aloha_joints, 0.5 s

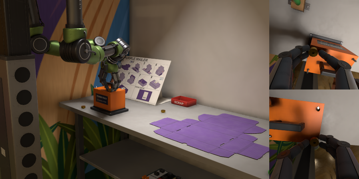R joints -16 -8 103 39 -91 97, 383 -63 947, 0 -1 -100, 20 -98 1, 25, tips 0 -22 145, 12 21 146, -12 20 146. L joints -14 0 95 36 -79 111, 462 62 945, -1 1 -100, 17 -99 -1, 24, tips 0 20 144, 12 -20 146, -12 -21 146. Torso joints 813. Base. Camera -584 -1236 1285, 68 70 -22, 72 -70 1
[-0.242, -0.002, 1.652, 0.635, -1.380, 1.945, 0.19, 0.000, 0.020, 0.144, 0.012, -0.020, 0.146, -0.012, -0.021, 0.146, -0.280, -0.142, 1.801, 0.685, -1.589, 1.692, 0.20, 0.000, -0.022, 0.145, 0.012, 0.021, 0.146, -0.012, 0.020, 0.146, 0.813, 0.000, 0.000, 0.000]

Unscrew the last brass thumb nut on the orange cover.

[-0.233, 0.132, 1.494, 0.682, -1.822, 1.355, 0.10, 0.000, 0.013, 0.143, 0.012, -0.013, 0.144, -0.012, -0.013, 0.144, -0.348, -0.261, 1.907, 0.479, -1.123, 2.342, 0.08, 0.000, -0.012, 0.143, 0.012, 0.012, 0.144, -0.012, 0.011, 0.144, 0.813, 0.000, 0.000, 0.000]
